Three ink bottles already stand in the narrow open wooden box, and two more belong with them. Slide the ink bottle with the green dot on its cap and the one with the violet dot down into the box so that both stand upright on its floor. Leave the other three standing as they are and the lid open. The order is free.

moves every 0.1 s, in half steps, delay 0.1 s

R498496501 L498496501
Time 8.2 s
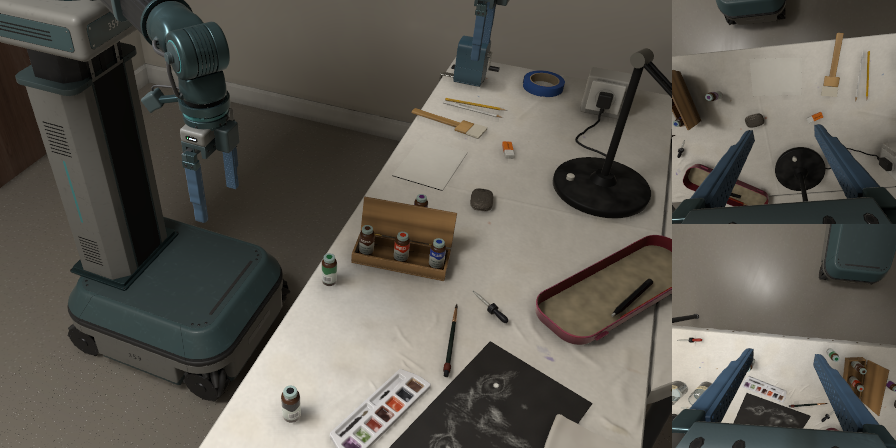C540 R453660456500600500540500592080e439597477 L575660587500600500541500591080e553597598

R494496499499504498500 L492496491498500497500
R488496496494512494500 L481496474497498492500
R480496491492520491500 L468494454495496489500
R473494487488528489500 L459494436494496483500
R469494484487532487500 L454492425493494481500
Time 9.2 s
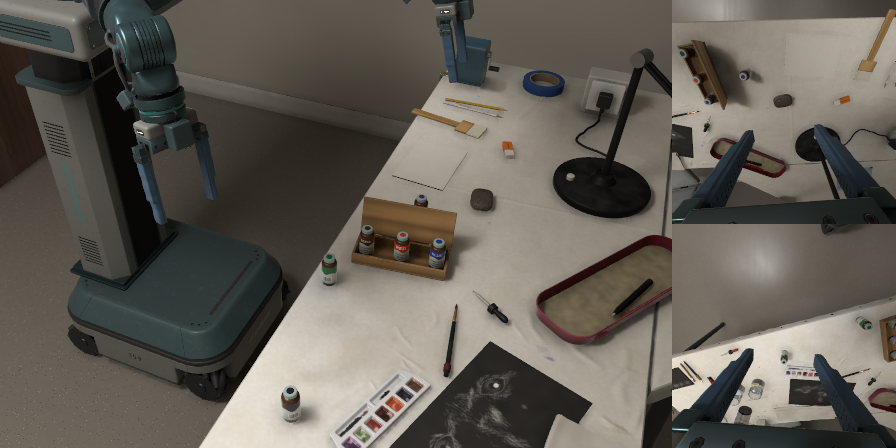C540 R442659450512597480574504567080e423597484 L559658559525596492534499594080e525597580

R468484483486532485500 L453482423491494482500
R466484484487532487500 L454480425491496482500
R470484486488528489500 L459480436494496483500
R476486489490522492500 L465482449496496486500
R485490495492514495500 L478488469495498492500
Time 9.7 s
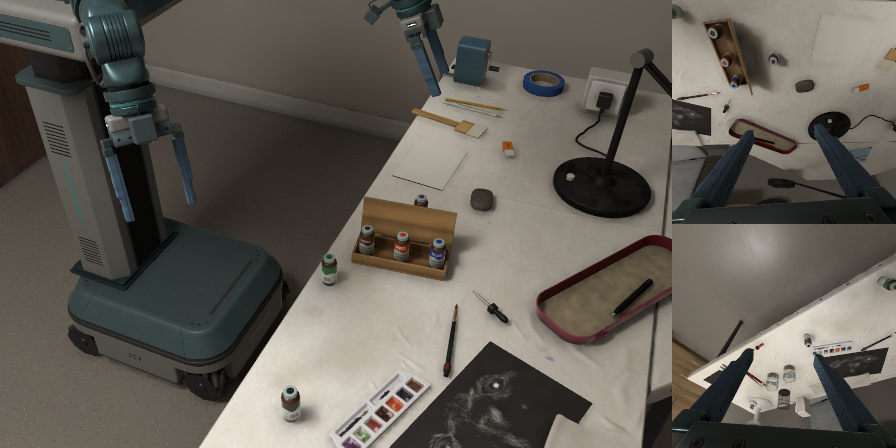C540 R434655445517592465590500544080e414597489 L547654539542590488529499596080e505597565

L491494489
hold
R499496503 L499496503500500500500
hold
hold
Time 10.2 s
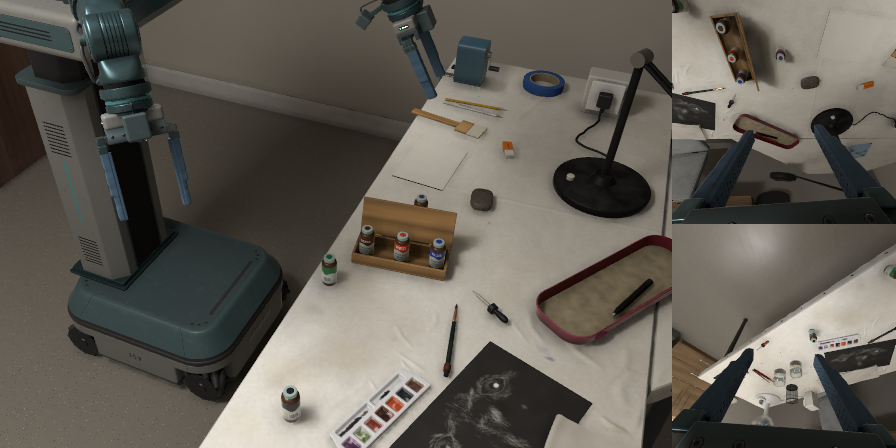C540 R433655444516591462592500540080e412597491 L545653536544589487529500596080e501597562

hold
L499498503
R499502503 L499502503
R499512503e499514498 L499512503e500514500
R499522503e499524498 L499522503e500524500
R497530502e499534498 L499530503e500534500
R497540502e501540497 L499540503e502540499
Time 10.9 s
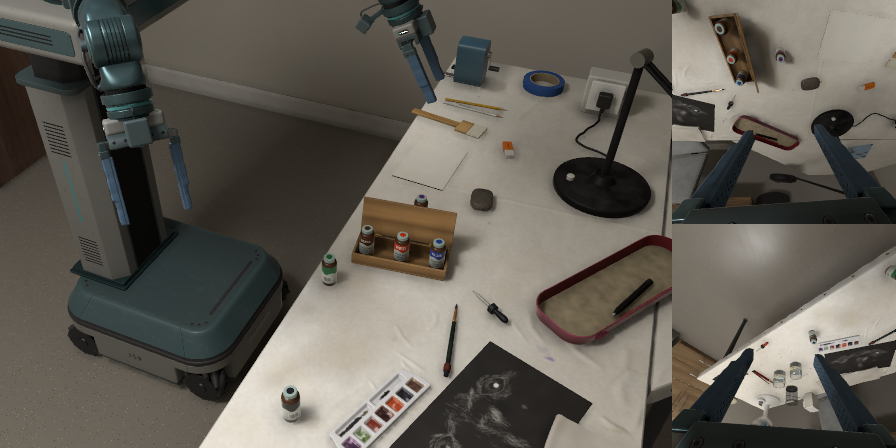C540 R433658444516591463592500540080e412600491 L546656536544589487529500596080e501600562

R499548503e501544494 L498548504e503544498
R499556503e504544491 L498556504e508544497
R499554503e503544493 L499554503e507544496
R499550503e501544497 L499550503e503544498
R499552503496500498500e501544497 L499550503e502544499
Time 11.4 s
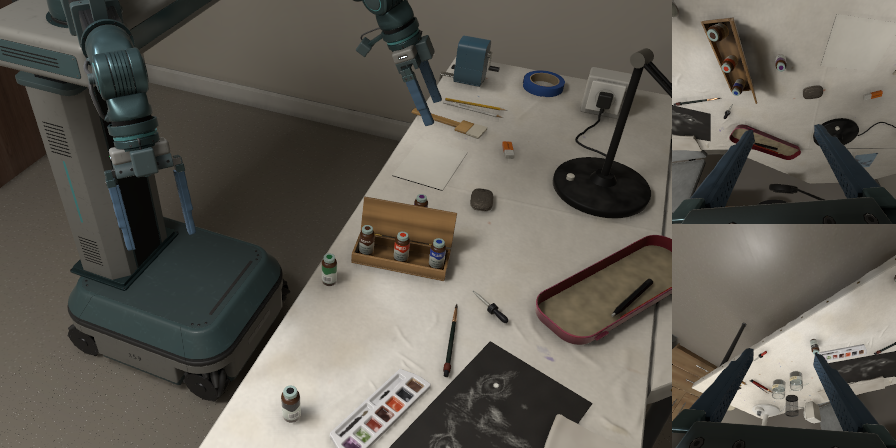C540 R433670444515592464592500540080e413612490 L546669536542590487529500596080e502612562

R499550503e501544497 L498550501e502544499
R498550501e499544498 L498550501e502544499
R498550501e500544500 L498550504e500544500
R499550503e500544500 L498550504e500544500
R498552504e502544499 L499552503e503544498
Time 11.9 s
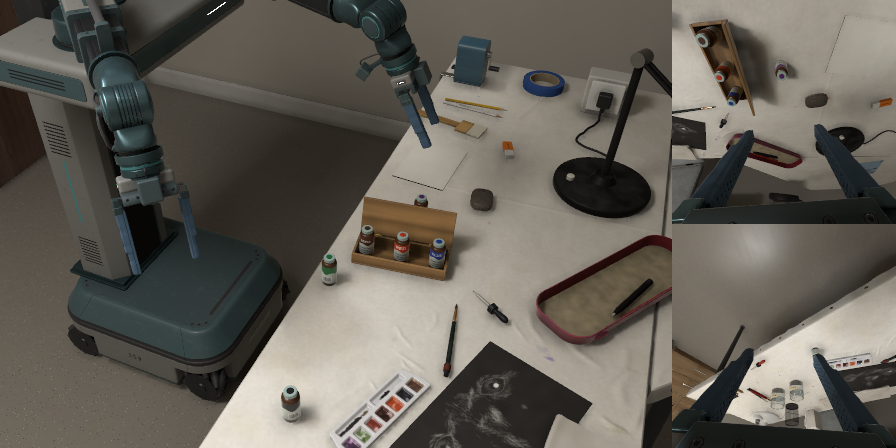C540 R433683444516592464592500540080e413625489 L545681536542590487529500596080e502625562

R498552504e499544498 L499552503e503544498
R498550501e499544498 L499550503e502544499
R499552503e501544497 L499552503e502544499
R499550503e500544500 L498550501e500544500
R499550503e500544500 L498548501e500544500
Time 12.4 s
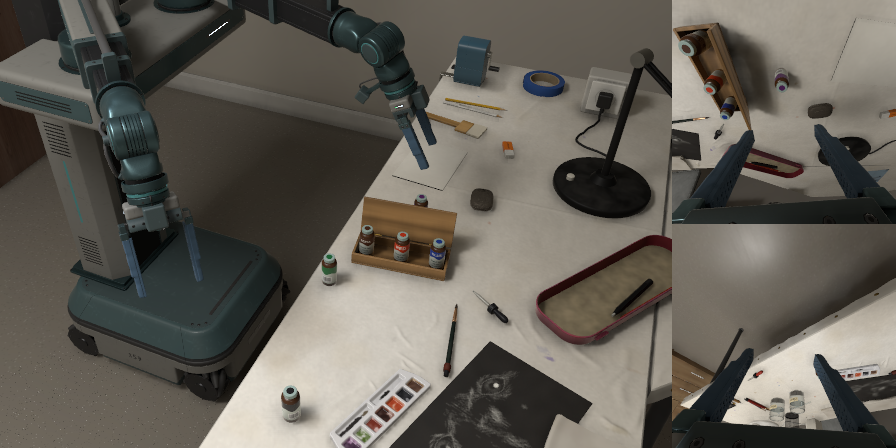C540 R433695444516592464592500540080e413637489 L546694536542590487529500596080e502637562

R498550501e502544499 L499550503e500544500
R498550501e502544499 L499550503e502544499
R499548503e500544500 L499550503e502544499
R499546503e500544500 L498546501e500544500
R499542503e498544504 L498542501e496544500
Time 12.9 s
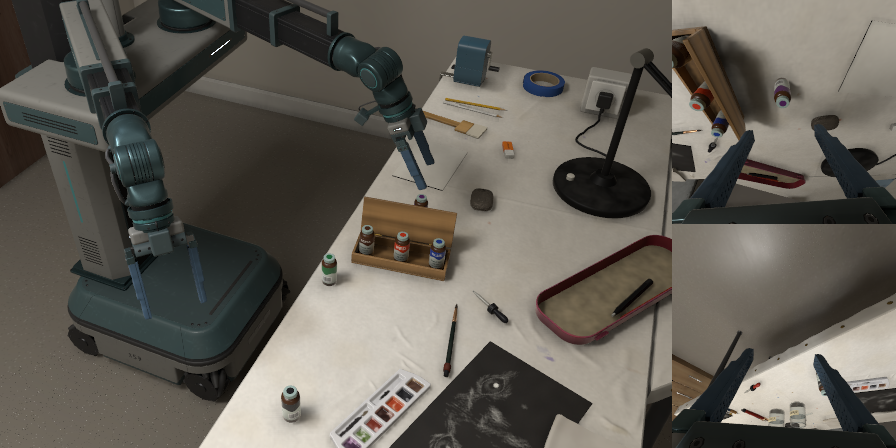C540 R433708444516592464592500540080e413650490 L546706536542590487529500596080e502650562

R498532501e498538504 L498532501e494538502
R499520503e499524503 L498520504e497524502
R499506503
L499498503
hold
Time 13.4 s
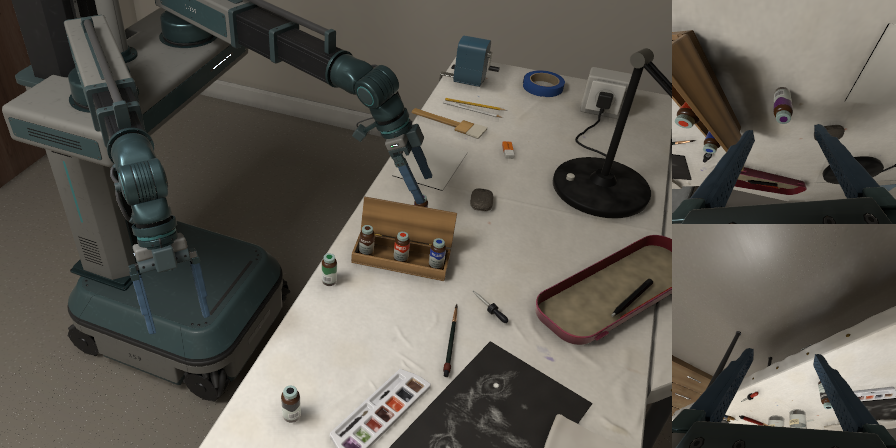C540 R433716444516591463592500540080e412658491 L545714536544589487529500596080e501658563

hold
hold
R498504501e500508500 L498504501e499508498
R498518501e500522500 L498518501e499522498
R498536501e501536497 L498536501e502536499
R499546503e501544497 L499548503e503544498
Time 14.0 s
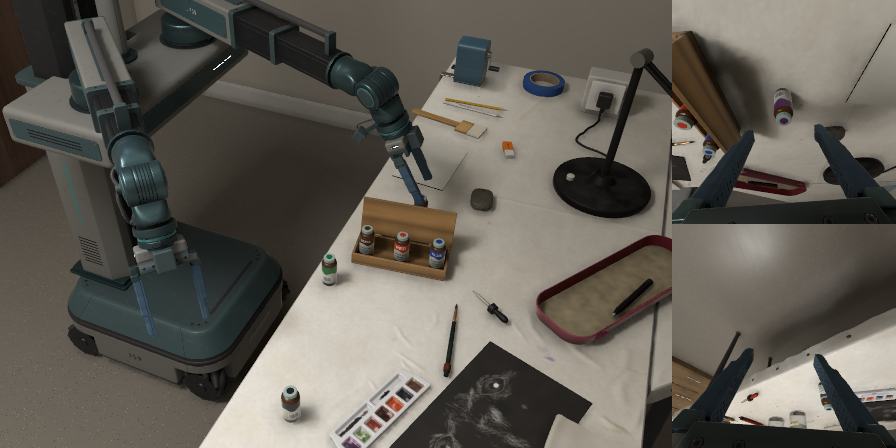C540 R433717444516591463592500540080e412660490 L545716536544589487529500596080e501660562

R499550503e502546496 L499550503e506546498
R499546503e502544499 L499546503e502544499
R498534501e498540504 L498534501e497540499
R498516501e498522504 L498516501e497522499
hold
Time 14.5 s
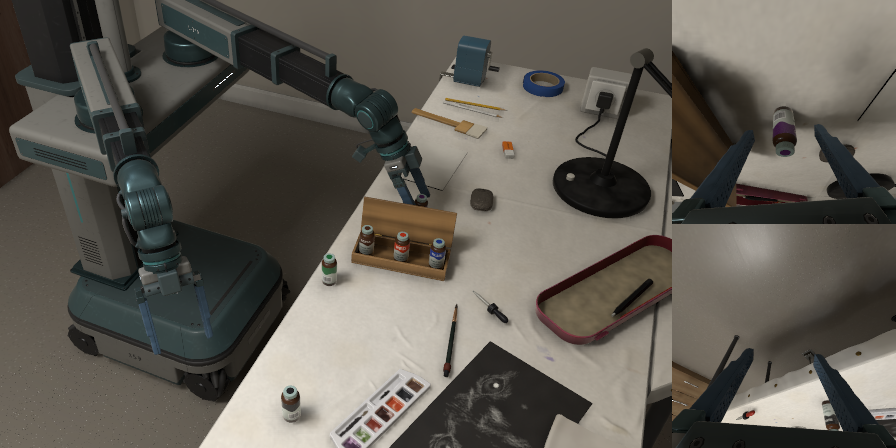C540 R433729444516592463592500540080e412672490 L545727536543589487529500596080e501672562

R499494503
hold
hold
L504498502500500500466
L507498503500500500460
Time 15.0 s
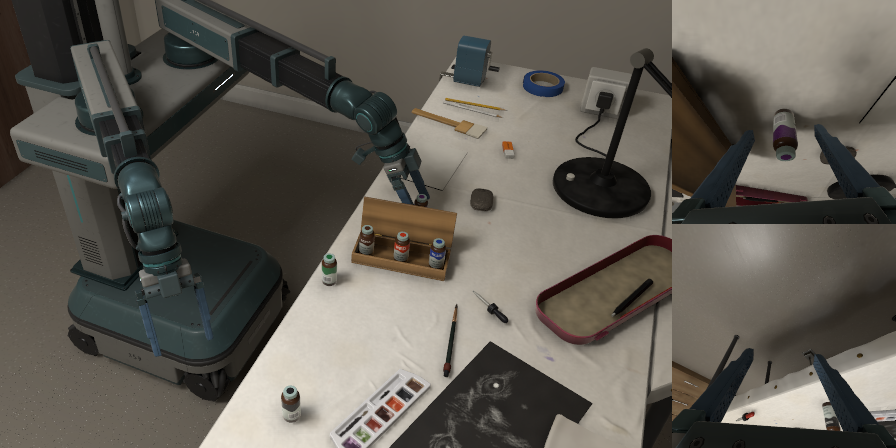C540 R433730444516591463592500540080e412672490 L545728536544589487529500596080e501672562

L504498502500500500460
L499498503500500500460
L499496503500500500460
L499496503500500500460
L498496501500500500468
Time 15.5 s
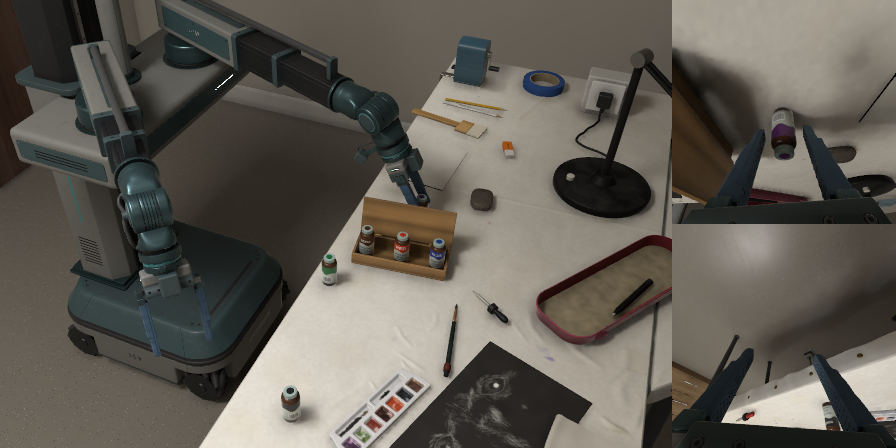C540 R433730444516591463592500540080e412672490 L546728536544589487529500596050e502672562

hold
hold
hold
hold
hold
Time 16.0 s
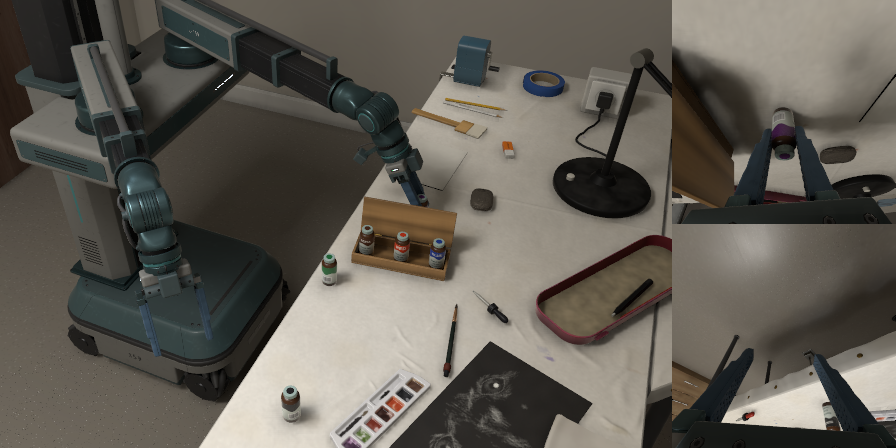C540 R433730444516591463592500540080e412672490 L546728536544589487529500596028e502672562

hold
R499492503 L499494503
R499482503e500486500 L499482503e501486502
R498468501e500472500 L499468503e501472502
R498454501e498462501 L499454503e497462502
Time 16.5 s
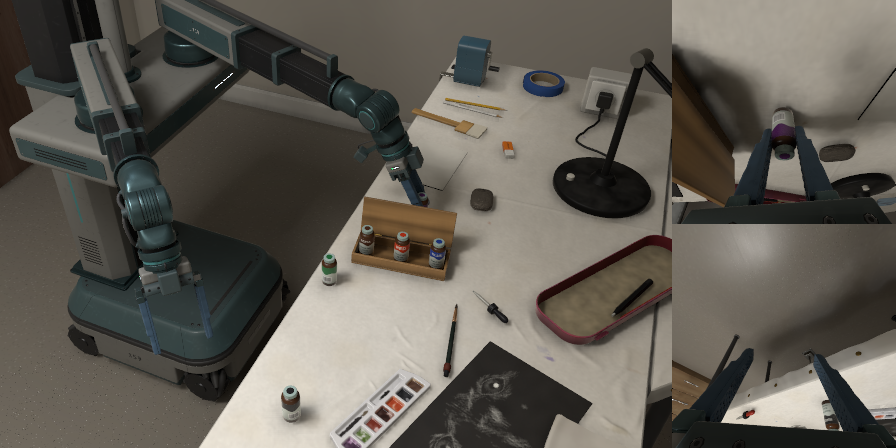C540 R433728444516591463592500540080e412671491 L546726536544589487529500596028e502671562

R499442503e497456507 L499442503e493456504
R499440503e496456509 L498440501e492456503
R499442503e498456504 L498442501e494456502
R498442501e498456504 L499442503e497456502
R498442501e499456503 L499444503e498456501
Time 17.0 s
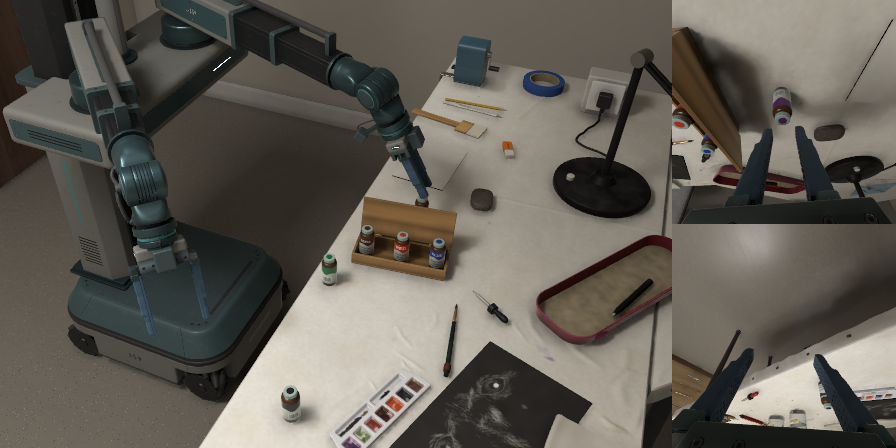C540 R433716444517591462592500540080e412659491 L546715536545588487529500596029e501659562

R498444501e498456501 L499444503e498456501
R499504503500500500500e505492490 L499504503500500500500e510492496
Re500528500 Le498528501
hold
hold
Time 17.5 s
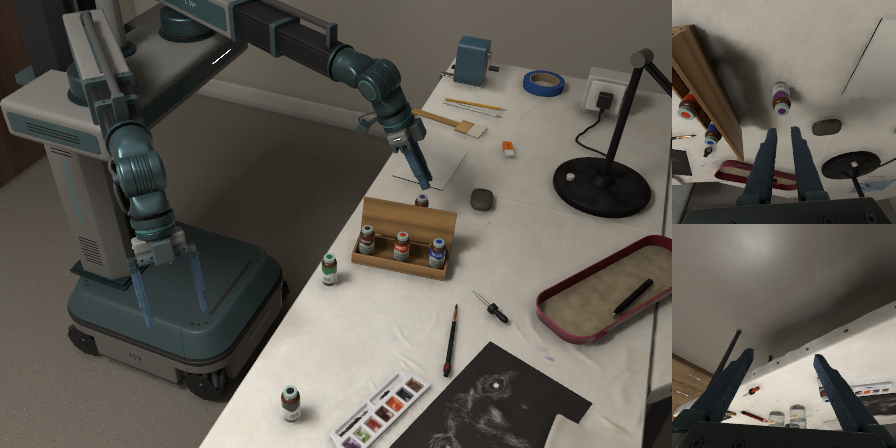C540 R433712444517591462592500540080e412655491 L546710536544589487529500596018e502655562

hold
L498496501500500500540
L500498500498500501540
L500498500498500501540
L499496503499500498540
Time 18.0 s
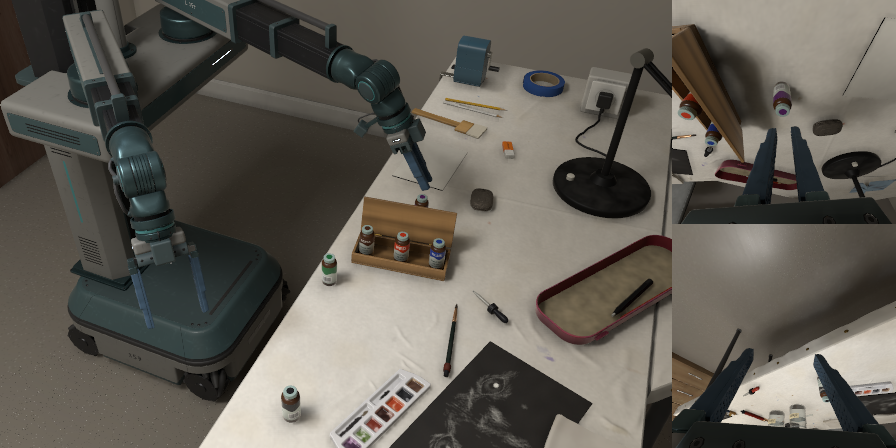C540 R433712444517591461592500540080e412655491 L546711536545588487529500596018e501655563

L499496503499500498540
L499498503500500500530
hold
hold
hold
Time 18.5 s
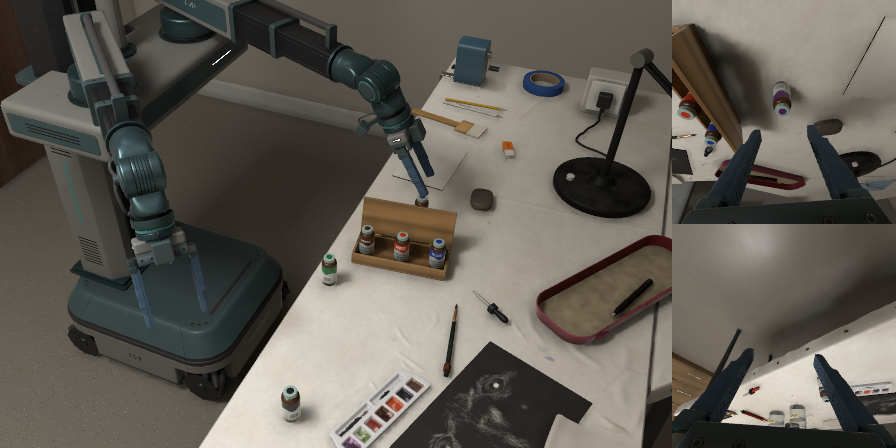C540 R433712444517591461592500540080e412655491 L547711536545588486529500596062e502655563

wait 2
R498502501 L498502501
R498514501e500518500 L498514501e498518501
R498530501e500532500 L498530501e500532500
R499544503e502542496 L499544503e503542501
R499552503e503546493 L499552503e506546498
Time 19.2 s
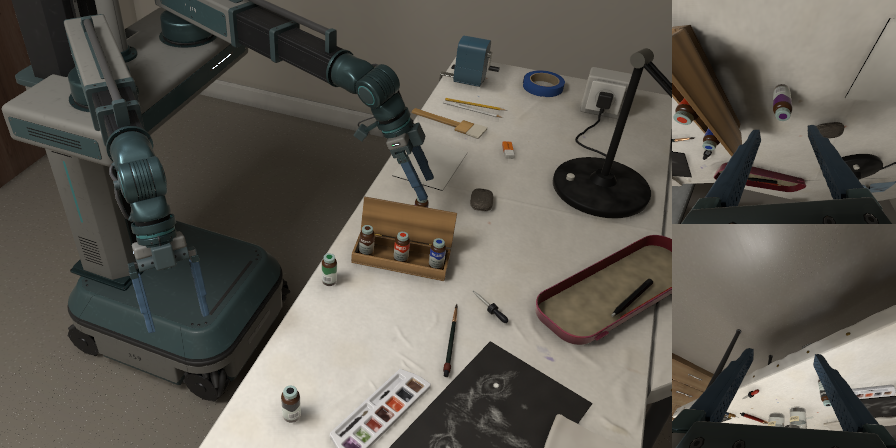C540 R433716444517591461592500540080e412659491 L546714536545588486529500596062e501659563

R499552503e503544493 L499552503e506544498
R499550503e501544497 L498550501e502544499
R499540503e498544504 L498540501e494544502
R498524501e497530507 L499522503e492530503
hold
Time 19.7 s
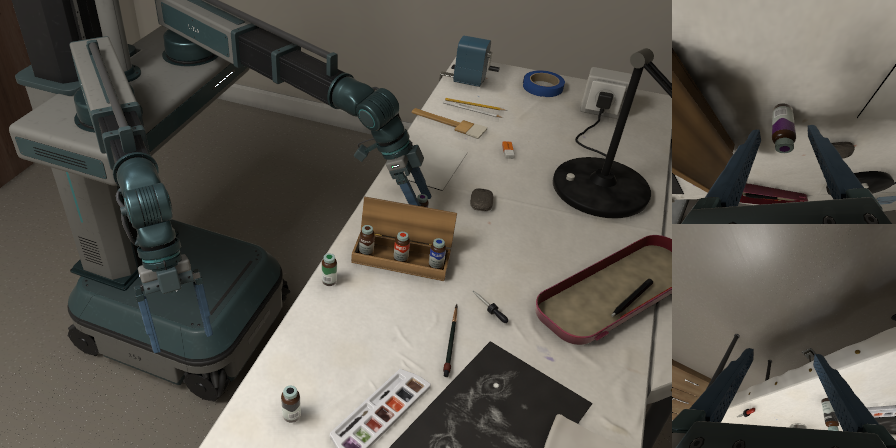C540 R433729444517591462592500540080e412672491 L546727536544589487529500596062e502672562

hold
R499494503 L498496501
hold
L498496501500500500460
L499496503500500500460
L499496503500500500460
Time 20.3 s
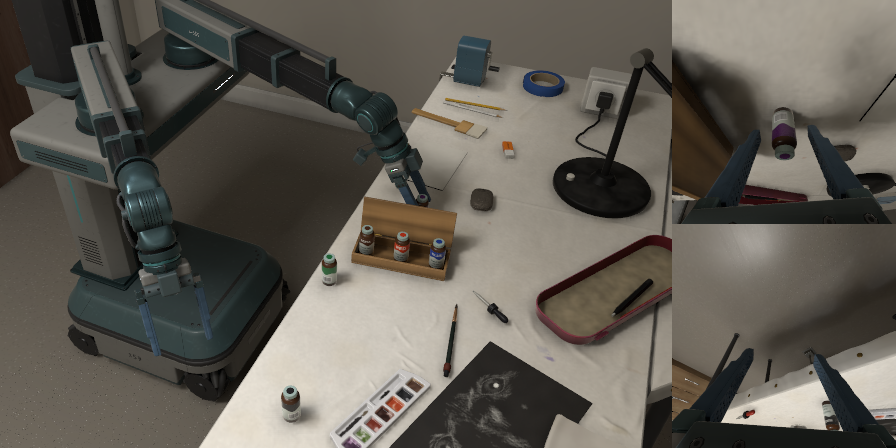C540 R433730444517591461592500540080e412673491 L546728536545588486529500596062e501673563

hold
L498496501500500500470
hold
hold
hold
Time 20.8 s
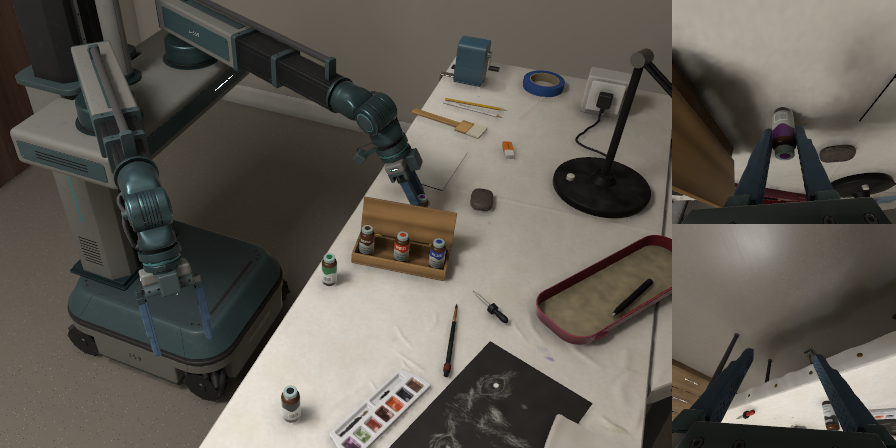C540 R433730444517591461592500540080e412673491 L546728536545588487529500596028e501673563

hold
hold
hold
R498488501e500492500 L499488503e501492502
R498474501e500476500 L499474503e501476502
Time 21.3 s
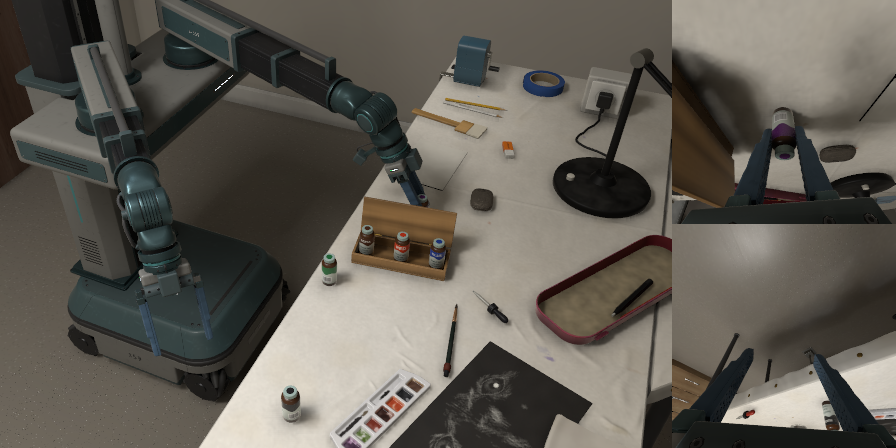C540 R433730444517591461592500540080e412673491 L546728536545588487529500596028e501673563

R499458503e499464503 L499458503e498464501
R499446503e499456506 L499446503e495456503
R499436503e496454509 L498436501e490454504
R499438503e495456508 L498438501e490456504
R499442503e499456503 L499442503e497456502
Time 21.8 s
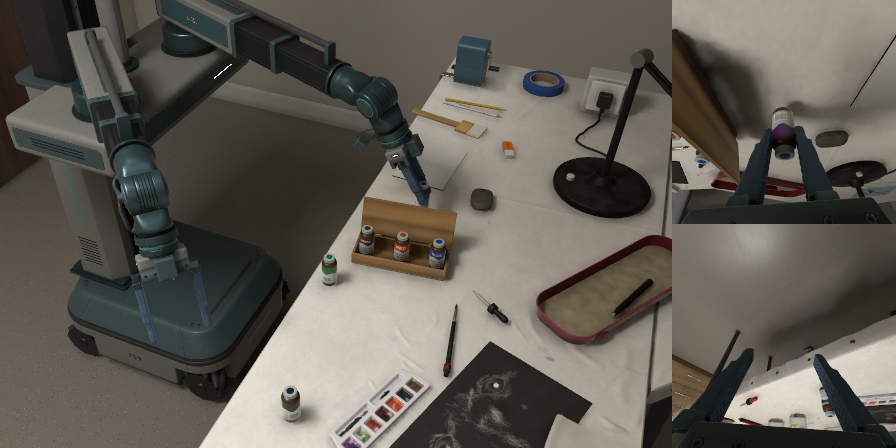C540 R433720444517590460592500540080e412663492 L546718536546588486529500596028e501663563

R498444501e500456500 L499444503500500504500e499456503
R498444501e500456500 L498444501e498456501
R498442501e498456501 L498444501e498456501
R499446503e500456500 L499446503e500456500
R499454503e503456493 L499454503e506456498
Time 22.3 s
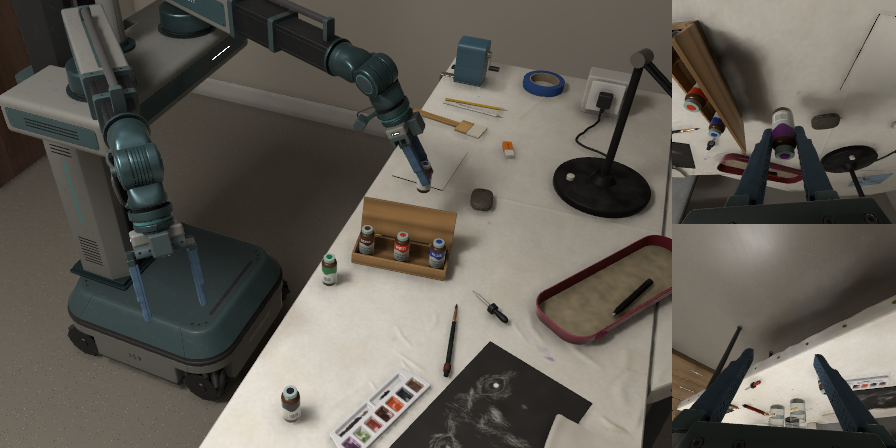C540 R433709444518590460592500540080e411651492 L546707536547587486529500596028e500651563

R499470503e503470493 L499470503e506470498
hold
hold
L495498477
L492496450
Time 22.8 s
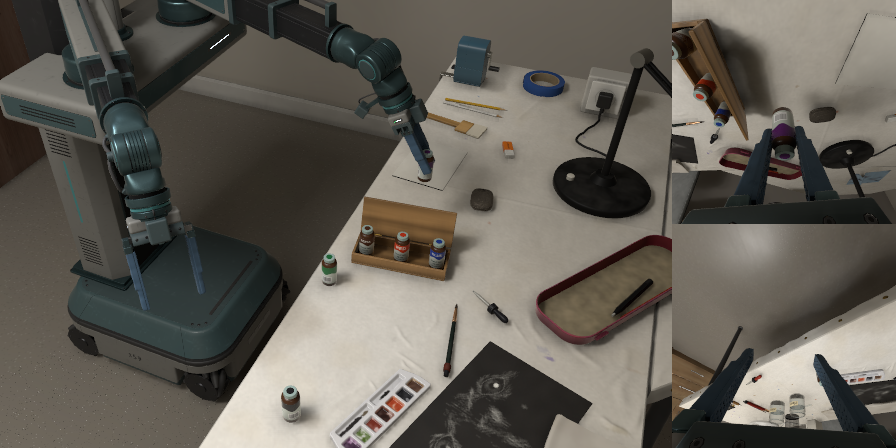C540 R433702444517591462592500540080e412644491 L546700536545588486529500596028e501644563

R498496501 L488496425
L485496410
L483496399
L485496403
L489496419
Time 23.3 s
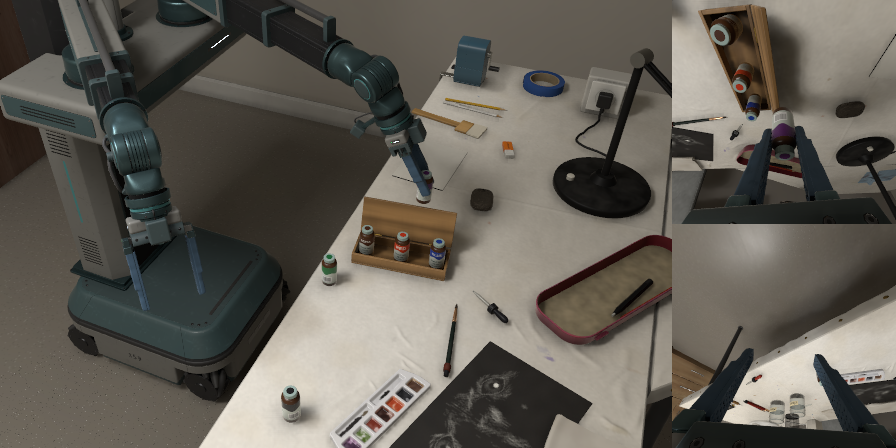C540 R433701444517591461592500540080e412644491 L543700515545588487529500596028e500644543

L490496440
L492496469
hold
hold
R499496503 L500496504
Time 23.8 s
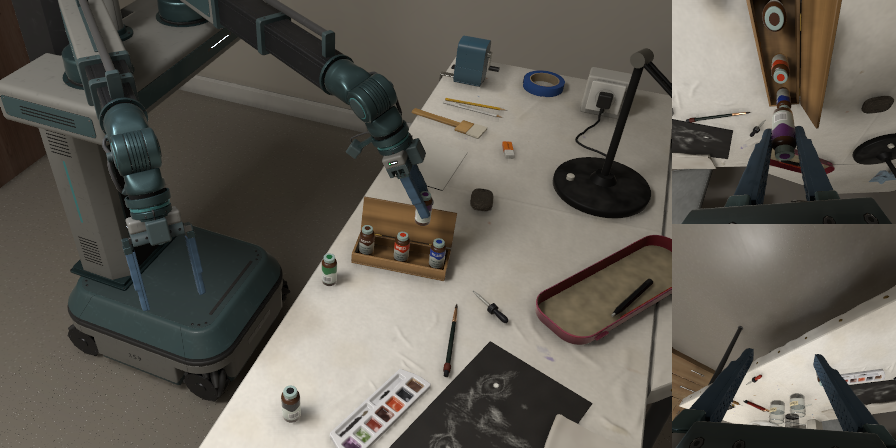C540 R433702444517591461592500540080e412644491 L542700501545588487529500596028e499644530

hold
hold
R499500503 L499500503
R499510503e500514500 L499510503e500514500
R499526503e500530500 L499526503e500530500
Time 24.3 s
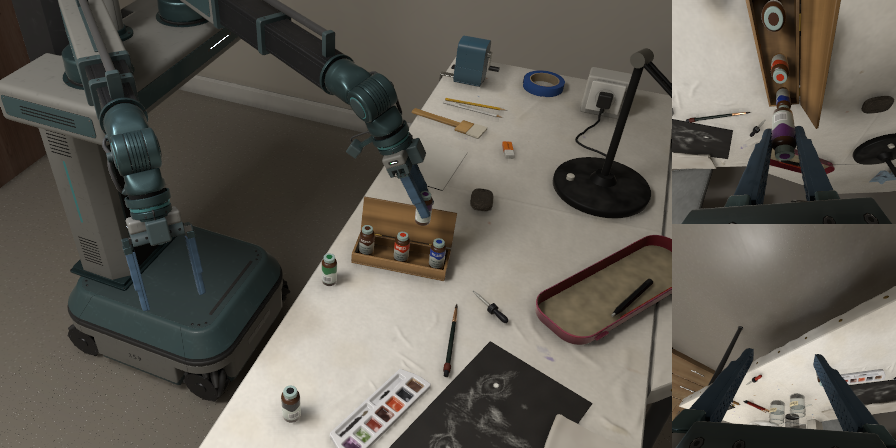C540 R433702444517591461592500540080e412645491 L542700502545588486529500596028e499645530

R499540503e501540497 L499540503e502540499
R499552503e503546493 L499552503e505546497
R499552503e503544493 L498554501e507544496
R498550501e502544496 L498550501e503544498
R498548504e499544498 L499548503e500544500
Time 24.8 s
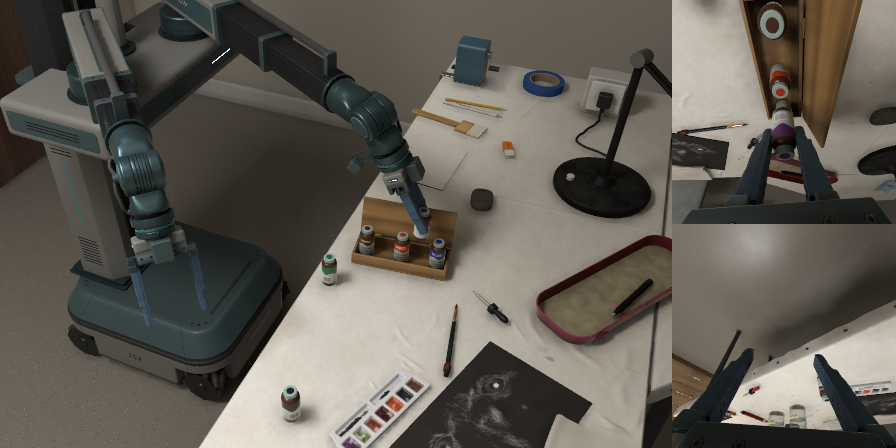C540 R433713444516591463592500540080e412655491 L542711501544589487529500596028e500655530

R498550504e499544498 L499548503e500544500
R499550503e501544497 L499550503e502544499
R498548501e501544497 L499548503e500544500
R499540503e498544504 L499540503e494544502
R499526503e497534507 L497526502e492534503
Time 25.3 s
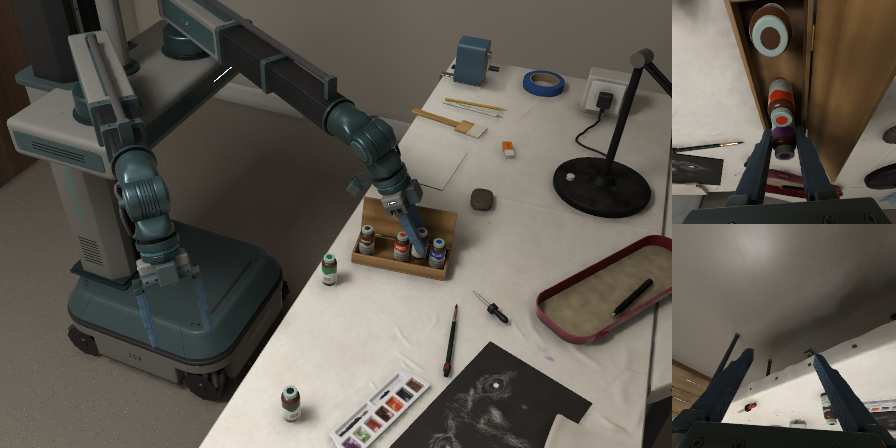C540 R433725444516591463592500540080e412668491 L542724502544589487529500596028e500668530

L497508502
hold
hold
hold
L499496503500500500512
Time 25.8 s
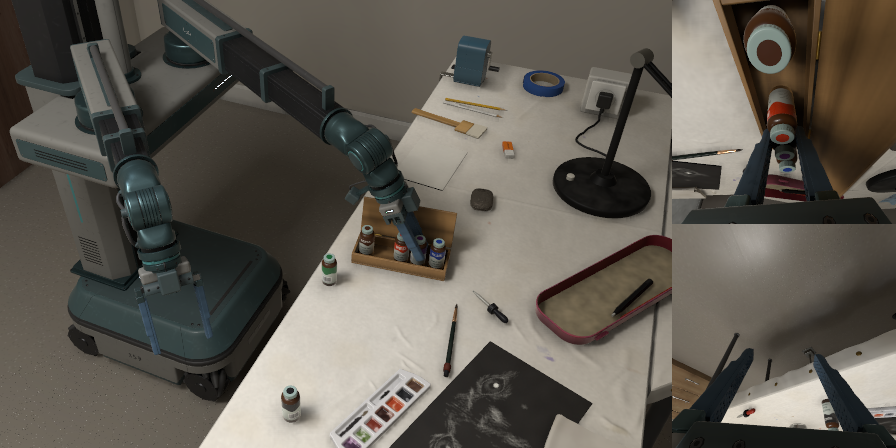C540 R433729444517591461592500540080e412672491 L542727502545588486529500596028e499672530

hold
hold
hold
hold
hold
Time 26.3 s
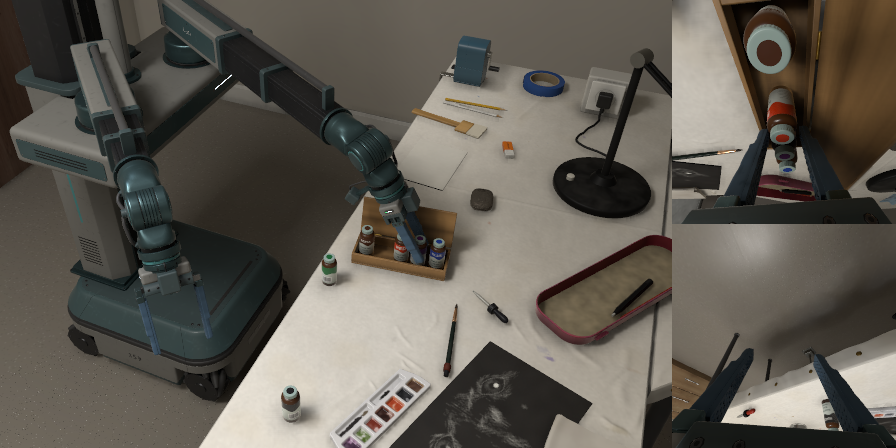C540 R433729444517591461592500540080e412672491 L542727502545588487529500596040e499672530

hold
hold
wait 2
R499488503e500492500 L499488503e502492499
R499472503e500476500 L499474503e502476499
R499456503e498462501 L499456503e500462500
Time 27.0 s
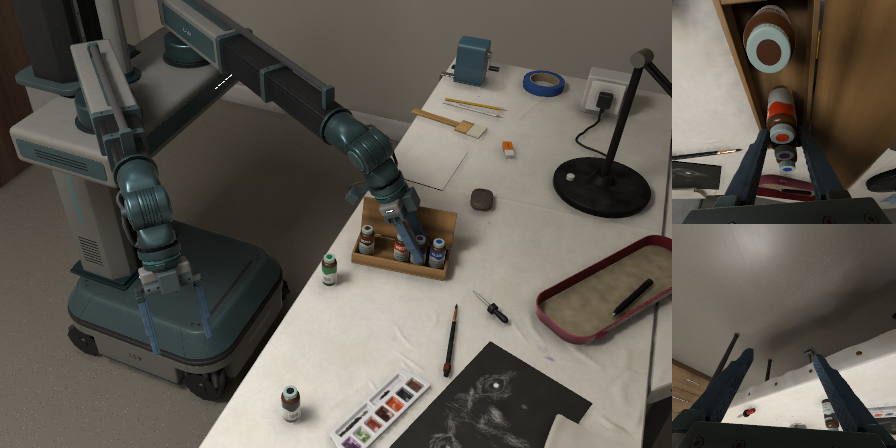C540 R433728444517591461592500540080e412671491 L542727502545588487529500596040e499671530

R498446501e498456504 L498446501e498456501
R498444501e498454504 L498444501e497454499
R499452503e500456500 L499452503e502456499
R499466503e501468497 L499466503e504468500
hold
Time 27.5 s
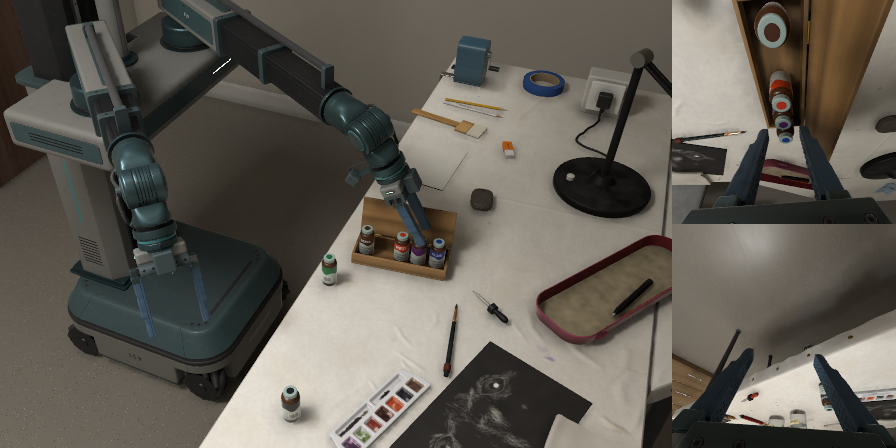C540 R433717444517591461592500540080e412660492 L542715502545588486529500596040e499660530

hold
hold
R499496503 L499496503
hold
L493496500
L471496495
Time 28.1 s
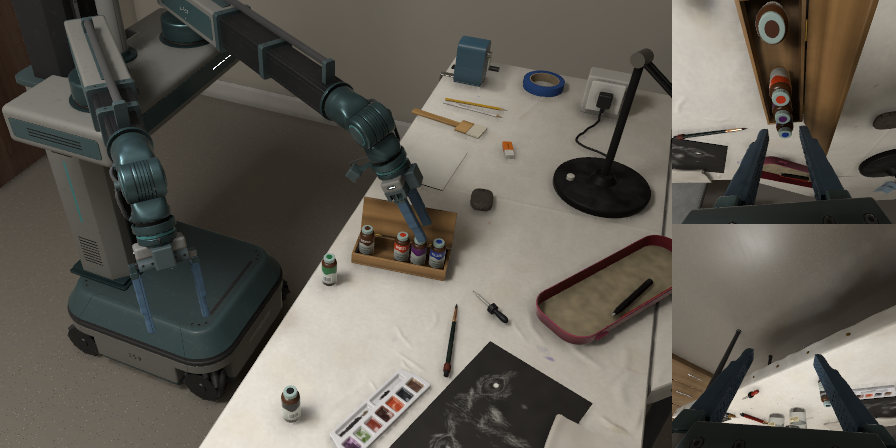C540 R433715444517591461592500540080e412658491 L542714502545588487529500596040e499658530

L445496488
L422498481499500503500
L405498478500500504522
L398498475
L397498476
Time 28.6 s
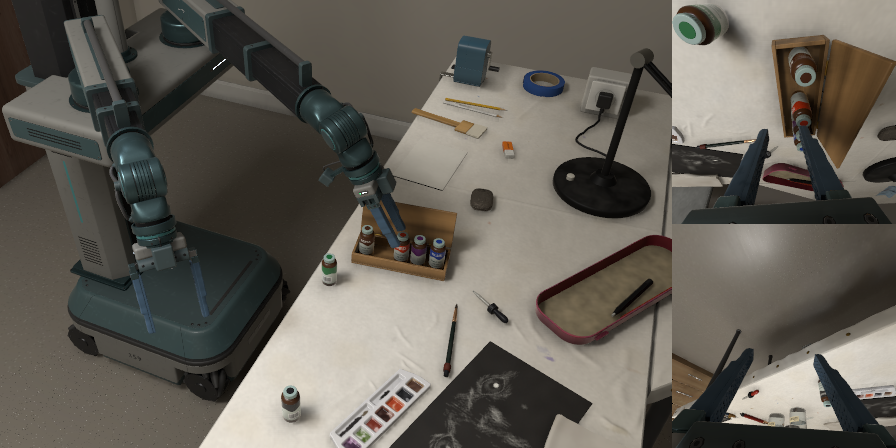C540 R433715444517591461592500540080e412658491 L526714497544589487529500596040e486658527

L398498475502500503500
L405500478
L422498481499500503500
L445498488
L472498494
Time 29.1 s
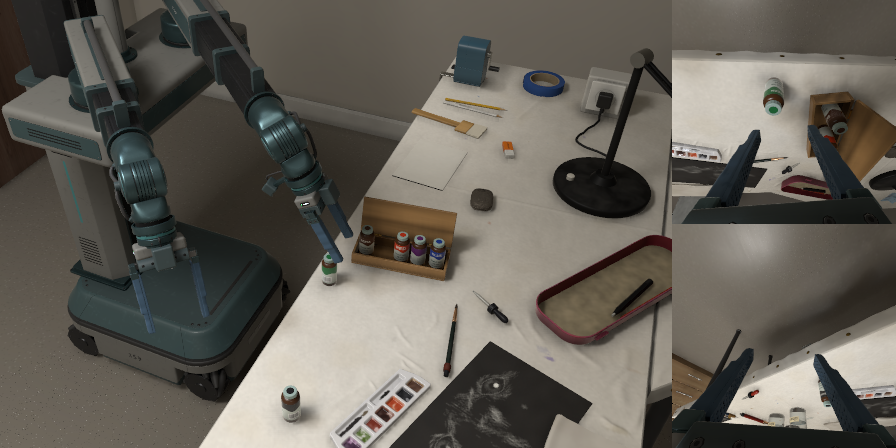C540 R433715444517591461592500540080e412658491 L501714490543590487529500596062e465658521

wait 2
L499496503
hold
R498498501 L499498503
R498508501e500512500 L499510503e501512497
R499526503e500530500 L499526503e501530497
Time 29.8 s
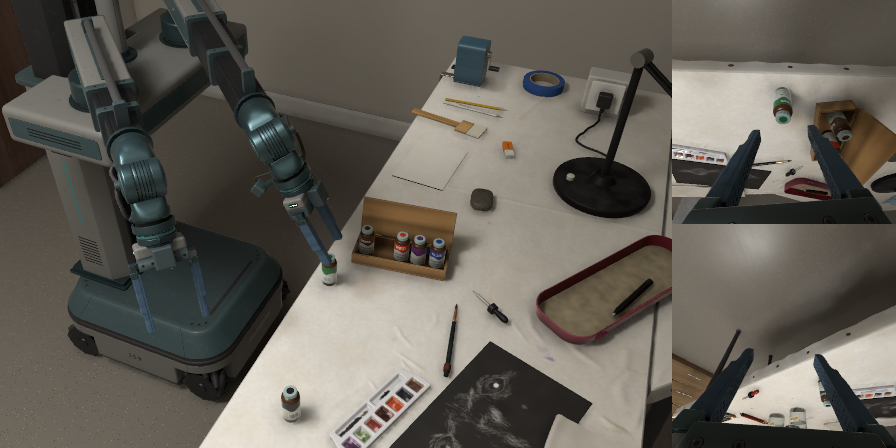C540 R433715444517591461592500540080e412658491 L497715489542590487529500596062e462658521

R499540503e502540499 L498542501e502540496
R499548503e502546496 L500548500e504546495
R499546503e501544497 L501546502500500500500e503544498
R501536502e498540501 L499536503e500540500
R499518503e498524501 L499520503e497524499
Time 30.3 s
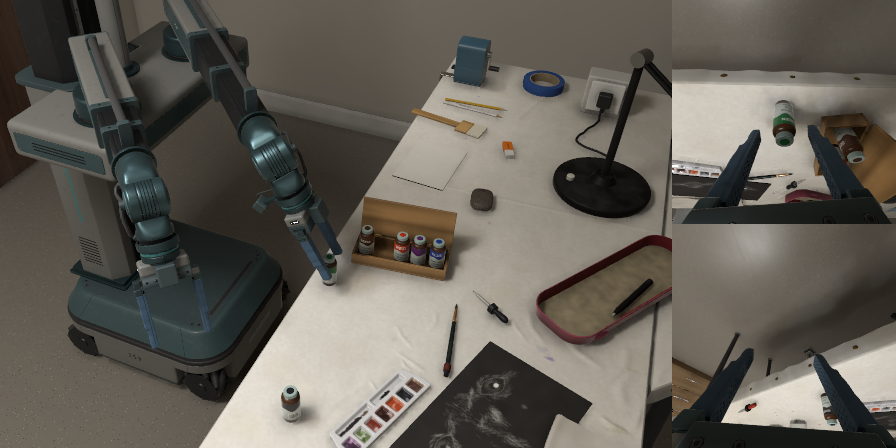C540 R433726444517591462592500540080e412669491 L497725489542590487529500596062e462669520

hold
hold
hold
hold
L498496501500500500460
L498496501500500500460
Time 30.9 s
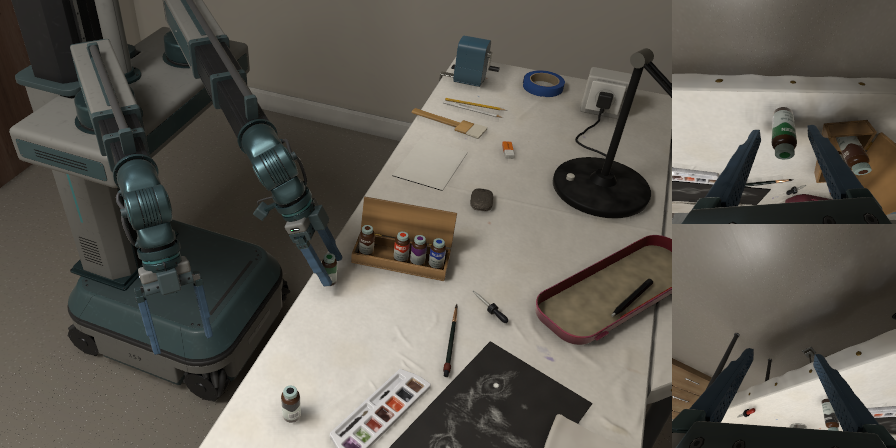C540 R433729444517591461592500540080e412672492 L497728489542590487529500596062e462672520

L499496503500500500460
L499496503500500500460
L499496503500500500472
hold
hold
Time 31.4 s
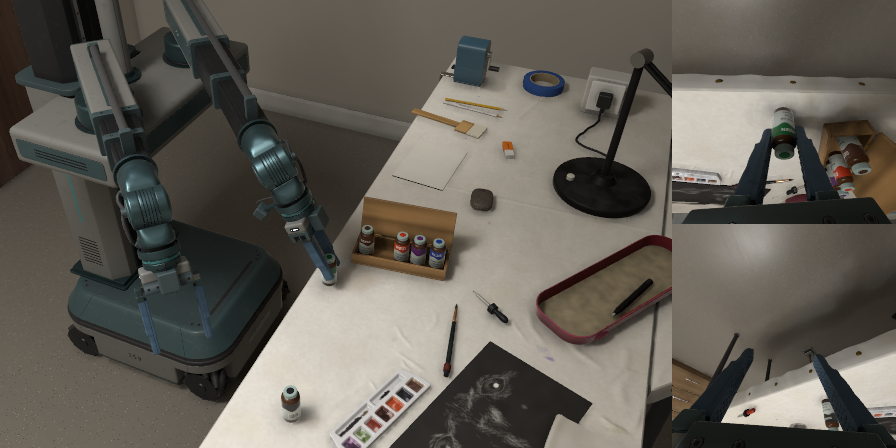C540 R433729444517591461592500540080e412672492 L497728489542590488529500596029e462672520

hold
hold
hold
hold
hold
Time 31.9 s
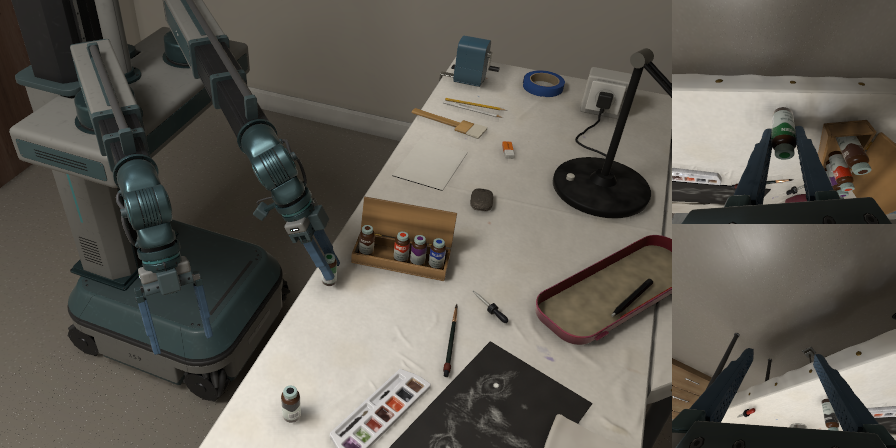C540 R433729444517591461592500540080e412672492 L497728489542590488529500596028e462672520

R500492500 L498492501
R500478500e499482498 L498478501e500482500
R499462503e500466500 L499462503e500466500
R498446504e497458507 L499448503e497458502
R499438503e496456509 L499438503e492456503
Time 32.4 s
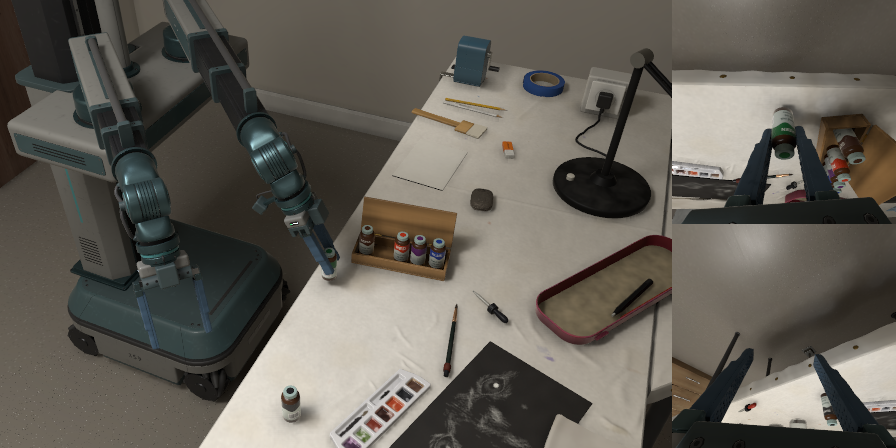C540 R433724444517591461592500540080e412668491 L497723489542590488529500596028e462668520

R499440503e497456507 L498440501e492456503
R499442503e498456504 L499440503e497456502
R498444501e498456501 L501444502e498456501
R498450501e501456494 L499452503e504456500
R499466503e503466493 L499468503e506466498
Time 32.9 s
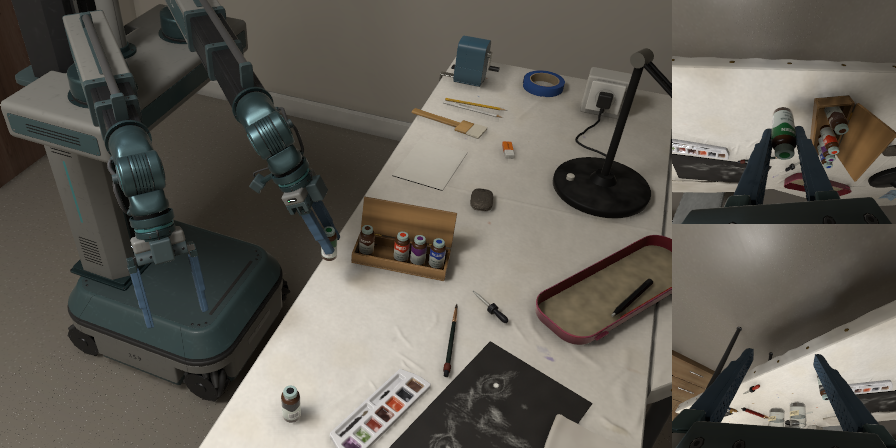C540 R433711444517590460592500540080e411655492 L497710489543589487529500596028e461655521

hold
hold
hold
hold
hold
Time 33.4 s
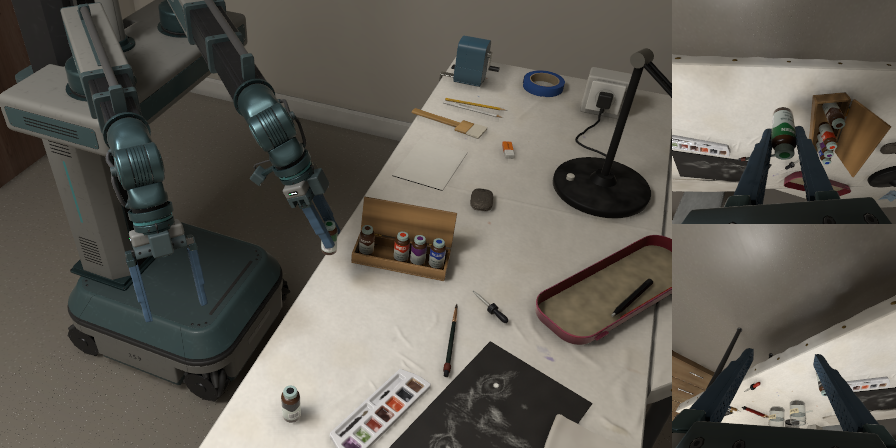C540 R433708444517591461592500540080e412651492 L497708489542590488529500596028e462651520

L518496513
L539496527
L562496541
L576496549
L581496553
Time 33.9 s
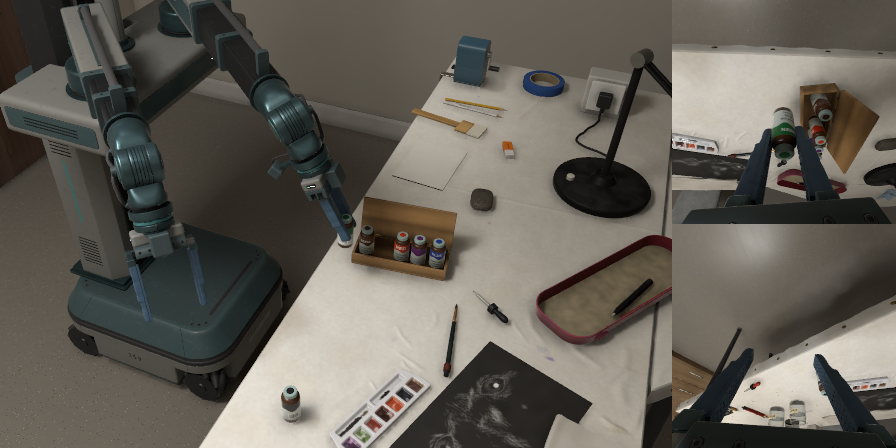C540 R433708444517591461592500540080e412651492 L507708495542590488529500596028e469651525

L578496552
L566496543499500498500
L550496534
L526496519
hold
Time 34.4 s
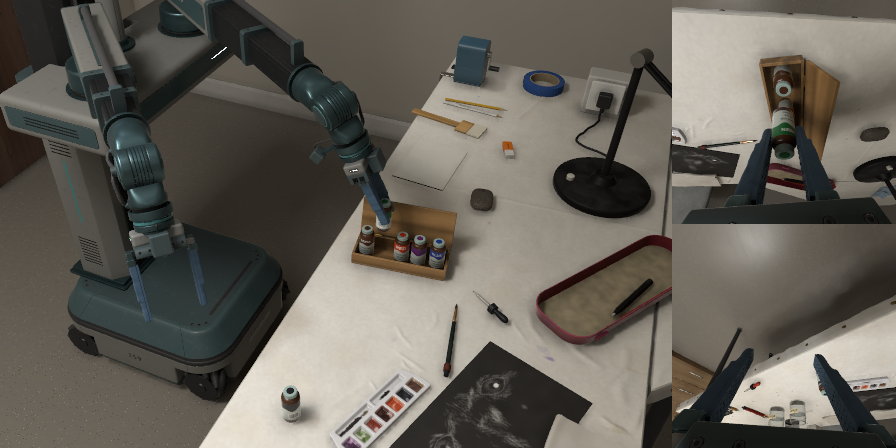C540 R433708444517591461592500540080e412651491 L524708506542590487529500596028e485651535

L499496503
hold
hold
hold
hold
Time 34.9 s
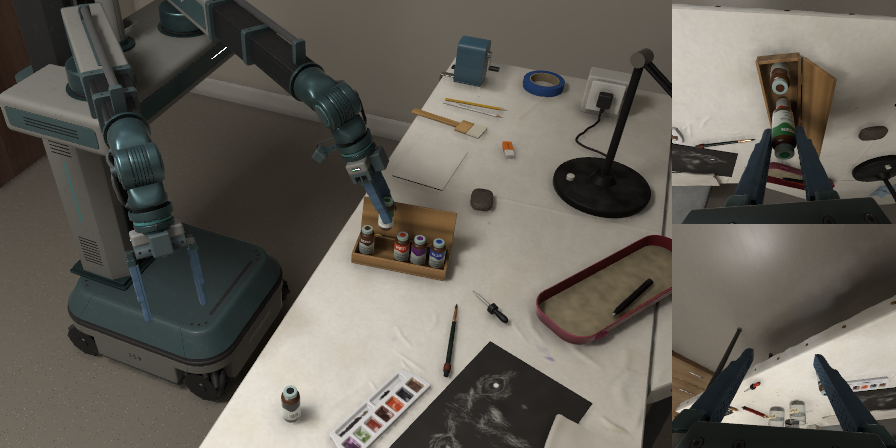C540 R433708444517591461592500540080e412651491 L525708507542590487529500596028e486651536

L498496504
hold
hold
hold
R499500503 L498502501
